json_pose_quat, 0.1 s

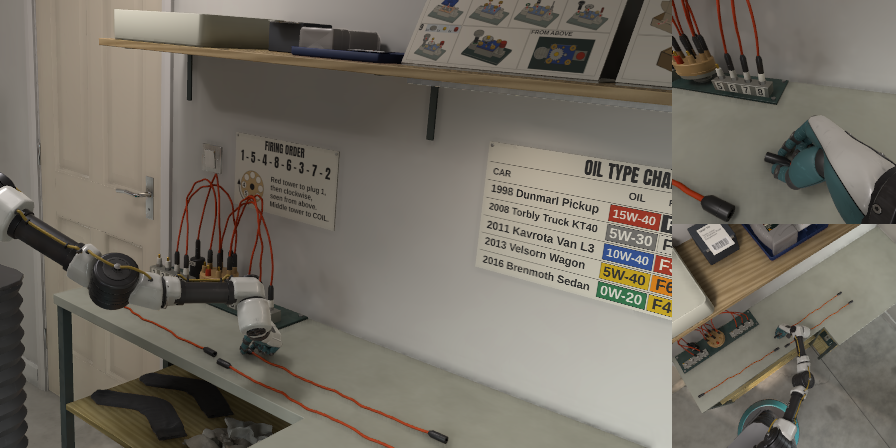R 445 -595 815, 13 57 -81, 98 -21 0, 5, tips 16 32 125, 16 60 127, 6 44 74, -10 40 66, -21 39 59. Base. Camera -978 -1599 1595, 85 47 -25, 49 -87 6
{"arm": {"position": [0.445, -0.595, 0.815], "rotation": [0.192, -0.740, -0.598, -0.242], "gripper": 0.005, "thumb": [0.016, 0.032, 0.125], "index": [0.016, 0.060, 0.127], "middle": [0.006, 0.044, 0.074], "ring": [-0.010, 0.040, 0.066], "little": [-0.021, 0.039, 0.059]}, "base": [0.000, 0.000, 0.000]}

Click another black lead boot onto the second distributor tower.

{"arm": {"position": [0.444, -0.594, 0.812], "rotation": [0.194, -0.740, -0.597, -0.241], "gripper": 0.000, "thumb": [0.016, 0.039, 0.123], "index": [0.017, 0.051, 0.124], "ring": [-0.010, 0.040, 0.065]}}
